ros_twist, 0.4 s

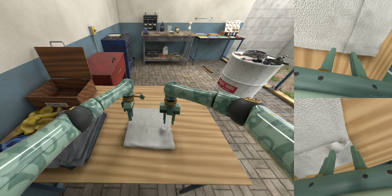R 496 -133 878, -31 -2 -95, -20 -98 8, 37. L 546 105 863, -30 -4 -95, -95 2 30, 35. Base. Head 0 42. Camera 148 0 1387, 74 0 -67, 0 -100 0

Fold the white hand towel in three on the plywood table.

right_twist: {linear: {x: 0.043, y: -0.004, z: 0.026}, angular: {x: 0.10, y: -0.09, z: 0.60}}
right_gripper: {position: 0.040}
left_twist: {linear: {x: 0.022, y: -0.007, z: 0.035}, angular: {x: 0.01, y: -0.11, z: -0.02}}
left_gripper: {position: 0.040}
cmd_vel: {linear: {x: 0.000, y: 0.000}, angular: {z: 0.000}}
head: {pan: 0.00, tilt: 0.00}
